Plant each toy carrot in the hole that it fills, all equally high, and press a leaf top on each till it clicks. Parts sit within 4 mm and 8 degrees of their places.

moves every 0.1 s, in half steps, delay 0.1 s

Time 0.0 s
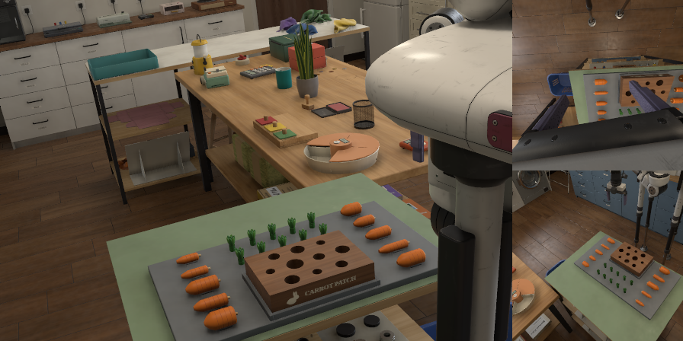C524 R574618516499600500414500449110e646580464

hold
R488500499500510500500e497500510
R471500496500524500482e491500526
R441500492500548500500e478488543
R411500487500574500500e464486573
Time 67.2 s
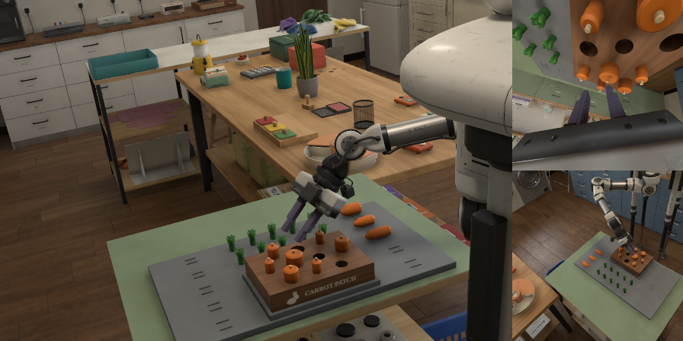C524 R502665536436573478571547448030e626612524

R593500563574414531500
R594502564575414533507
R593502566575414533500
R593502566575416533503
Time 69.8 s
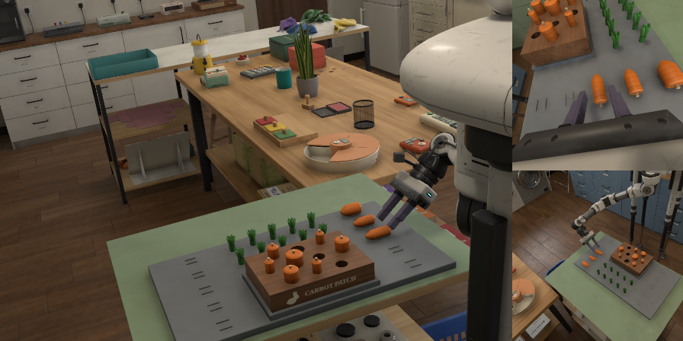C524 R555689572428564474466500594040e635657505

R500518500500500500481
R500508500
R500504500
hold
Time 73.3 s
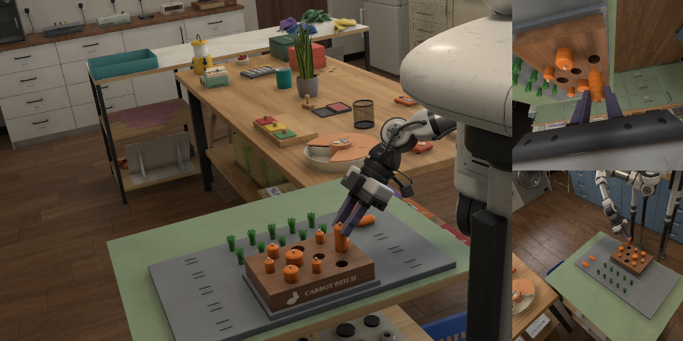C524 R523663524440576477536501407025e638587509

R500518500498502499500
R500506500
hold
hold
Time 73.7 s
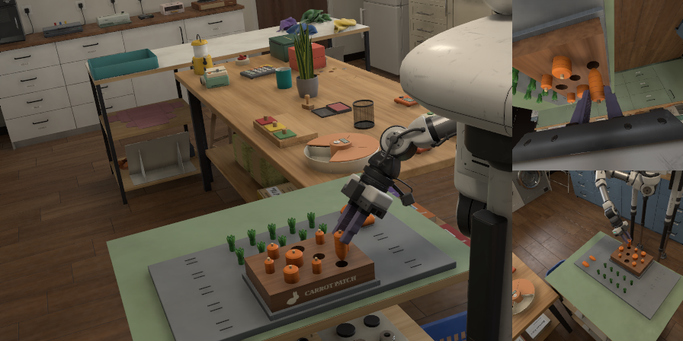C524 R523665524440577477535500406025e638588509

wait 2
R500506500
R498514499500500503500
R498526499e502522507
R498532499e500526510
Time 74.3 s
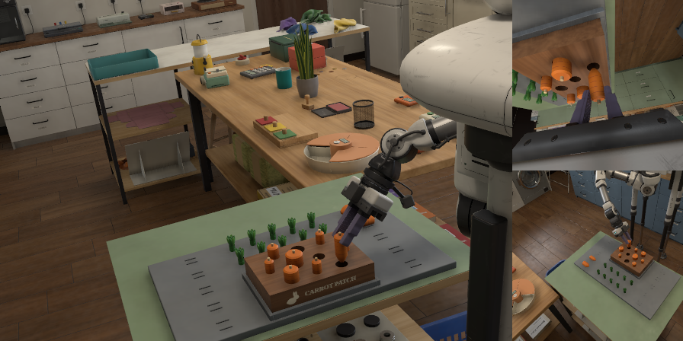C524 R522668524439576477535500406025e638590510

R500534500e497520510
R500534500
R500530500
R500526500500500500511
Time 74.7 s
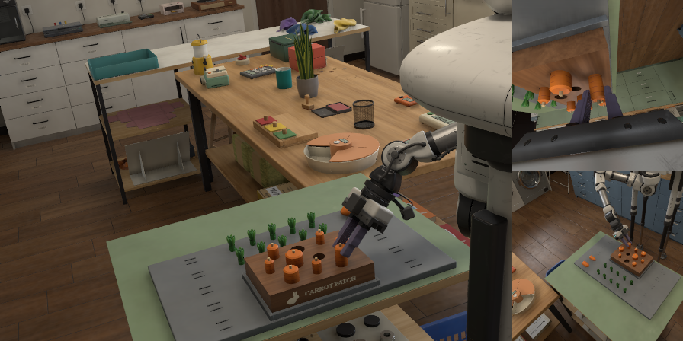C524 R522675524439576477535500406025e637594512

R500518500
hold
R500502500
hold
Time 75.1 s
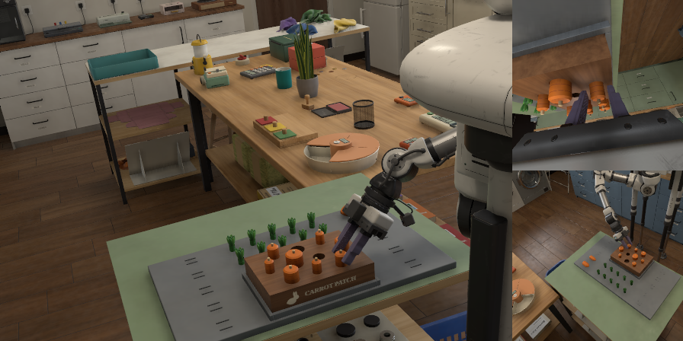C524 R522677524439576477535500406036e637595513

hold
hold
hold
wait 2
R500488500
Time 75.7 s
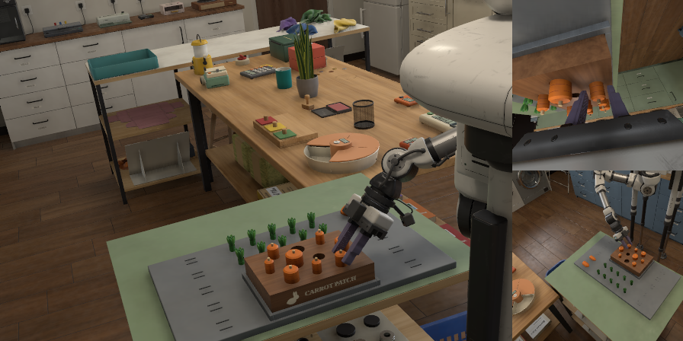C524 R522677524439576477535500406036e637595513

R502474501
R505460506505492504500
R507454515512484507500
R512462531526468512500
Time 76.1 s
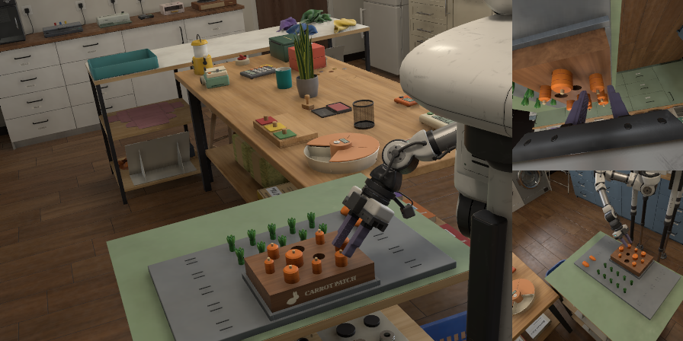C524 R523670526438575477539504408036e639594510

R517478545537454517500
R524492562550438524500
R530500574559426528500
R534502579566420531500
